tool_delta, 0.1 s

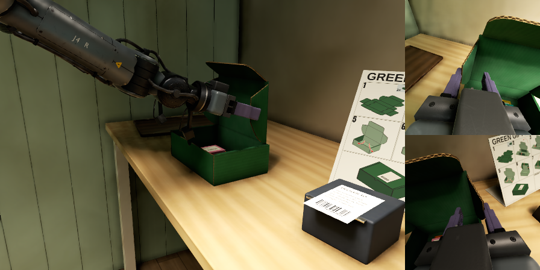R 109 153 743, 86 32 40, 42 0 -91, 49. L 2 155 935, 80 31 52, 54 1 -84, 48. Base. Camera 322, 0 28 96, 100 0 0

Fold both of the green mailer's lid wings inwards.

R500500500500500500497 L500500500500500500497
